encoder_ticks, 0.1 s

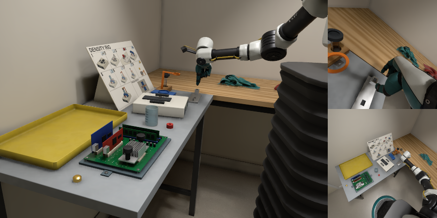R joints 7 51 64 14 -73 91, 330 -726 78, 7 -1 -100, -19 -98 0, 23, tips 15 21 124, 15 73 125, 6 44 74, -10 40 66, -21 39 60. Torso joints 418. Base. Camera 426 657 396, 6 -94 -33, -100 -7 4
2124,2633,2775,2210,1216,3082,23,15,21,124,15,73,125,6,44,74,-10,40,66,-21,39,60,418,0,0,2048

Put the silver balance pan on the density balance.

2155,2599,2716,2173,1253,3068,23,15,21,124,15,73,125,6,43,74,-10,40,66,-21,39,60,418,0,0,2048
